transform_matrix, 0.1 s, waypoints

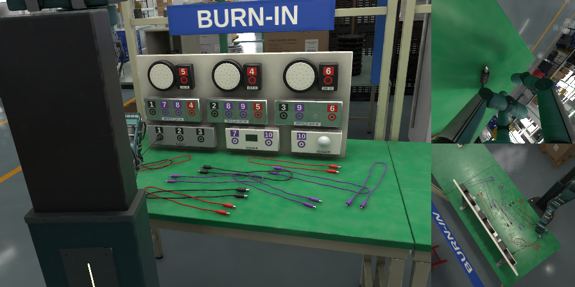R 368 147 51, 2 70 -71, 12 70 70, 37, tips 0 30 107, 22 13 152, -22 13 152. Base. Camera -819 -360 676, 92 9 -39, 7 -100 -7
matrix: -0.992 0.122 0.024 0.368 0.103 0.703 0.704 0.147 0.068 0.701 -0.710 0.051; gripper: 0.037; thumb: 0.000 0.030 0.107; index: 0.022 0.013 0.152; middle: -0.022 0.013 0.152
base: 0.000 0.000 0.000

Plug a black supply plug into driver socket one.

matrix: -0.873 -0.320 -0.368 0.382 -0.486 0.637 0.598 0.142 0.043 0.701 -0.712 0.063; thumb: 0.000 0.030 0.106; index: 0.022 0.012 0.152; middle: -0.022 0.012 0.152
